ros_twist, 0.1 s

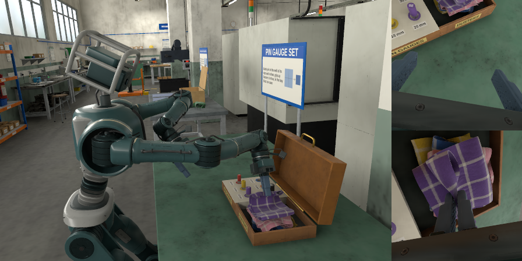R 592 -182 105, 0 -47 -88, 7 -88 47, 5. L 343 -72 187, 53 -42 -74, -64 -77 -2, 110. Base. Camera 194 -1170 634, 14 96 -26, 99 -15 -5

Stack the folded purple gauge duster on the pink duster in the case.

right_twist: {linear: {x: 0.000, y: 0.008, z: -0.038}, angular: {x: -0.10, y: 0.03, z: 0.04}}
right_gripper: {position: 0.004}
left_twist: {linear: {x: 0.000, y: 0.000, z: 0.000}, angular: {x: 0.00, y: 0.00, z: 0.00}}
left_gripper: {position: 0.110}
cmd_vel: {linear: {x: 0.000, y: 0.000}, angular: {z: 0.00}}
